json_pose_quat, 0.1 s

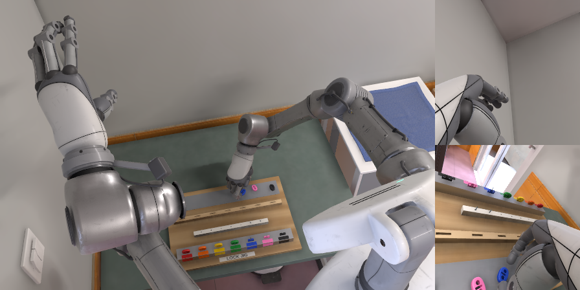R 615 -227 26, 0 0 -100, -31 95 0, 16, tips 16 28 123, 18 73 124, 7 47 80, -11 44 71. L 504 146 852, 76 -62 -17, -35 -19 -92, 104, tips 9 10 133, 25 -112 135, 6 -113 135, -11 -113 131. Base. Camera -7 313 1235, 52 -39 -76, -66 -75 -8
{"right": {"position": [0.615, -0.227, 0.026], "rotation": [0.002, 0.156, -0.988, -0.001], "gripper": 0.016, "thumb": [0.016, 0.028, 0.123], "index": [0.018, 0.073, 0.124], "middle": [0.007, 0.047, 0.080], "ring": [-0.011, 0.044, 0.071]}, "left": {"position": [0.504, 0.146, 0.852], "rotation": [0.163, -0.452, 0.617, -0.624], "gripper": 0.104, "thumb": [0.009, 0.010, 0.133], "index": [0.025, -0.112, 0.135], "middle": [0.006, -0.113, 0.135], "ring": [-0.011, -0.113, 0.131]}, "base": [0.000, 0.000, 0.000]}

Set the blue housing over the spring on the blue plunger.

{"right": {"position": [0.615, -0.228, 0.021], "rotation": [0.001, 0.156, -0.988, 0.000], "gripper": 0.015, "thumb": [0.017, 0.028, 0.123], "middle": [0.007, 0.048, 0.081], "ring": [-0.011, 0.044, 0.070]}, "left": {"position": [0.504, 0.146, 0.853]}}
